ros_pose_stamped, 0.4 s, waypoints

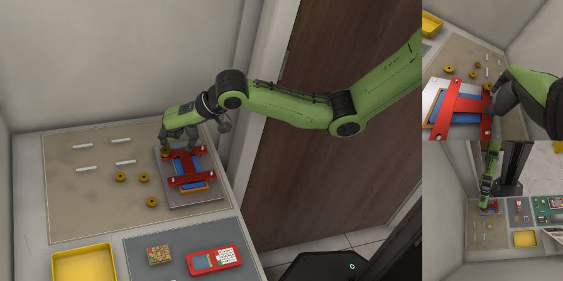R 591 -227 881, 0 0 -100, 98 -21 0, 21, tips 15 21 125, 14 71 125, 6 43 74, -10 40 66. Base. Camera 670 477 1706, -15 -65 -74, -99 10 11
pose: {position: {x: 0.5908, y: -0.2272, z: 0.8805}, orientation: {x: -0.779, y: -0.627, z: 0.000, w: 0.000}}
gripper: {position: 0.0213}
thumb: {thumb_x: 0.0149, thumb_y: 0.0209, thumb_z: 0.1248}
index: {index_x: 0.0142, index_y: 0.0713, index_z: 0.1248}
middle: {middle_x: 0.0063, middle_y: 0.0433, middle_z: 0.0739}
ring: {ring_x: -0.0100, ring_y: 0.0400, ring_z: 0.0656}
base: {forward: 0.0000, left: 0.0000, turn_left: 0.000}

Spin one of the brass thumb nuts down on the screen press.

pose: {position: {x: 0.5805, y: -0.2087, z: 0.8805}, orientation: {x: -0.762, y: -0.648, z: -0.001, w: 0.000}}
gripper: {position: 0.0189}
thumb: {thumb_x: 0.0150, thumb_y: 0.0210, thumb_z: 0.1248}
index: {index_x: 0.0159, index_y: 0.0666, index_z: 0.1251}
middle: {middle_x: 0.0063, middle_y: 0.0434, middle_z: 0.0743}
ring: {ring_x: -0.0100, ring_y: 0.0403, ring_z: 0.0650}
base: {forward: 0.0001, left: 0.0000, turn_left: 0.001}
